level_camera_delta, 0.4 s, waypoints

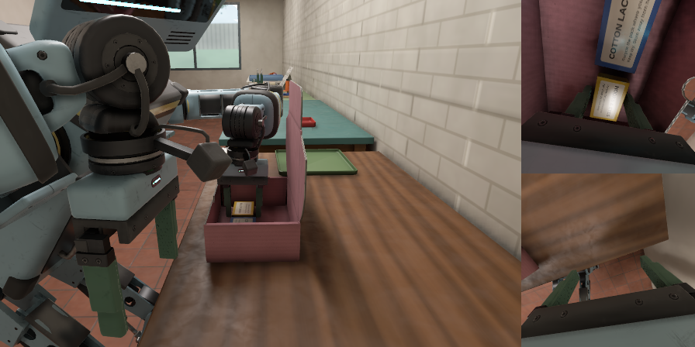R -119 212 296, 0 100 0, -14 0 -99, 110. L -43 340 731, -1 100 0, -100 -1 1, 58. Base. Camera 358, 0 32 95, 100 1 0

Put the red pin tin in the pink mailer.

R500500500 L500478500 B500500500
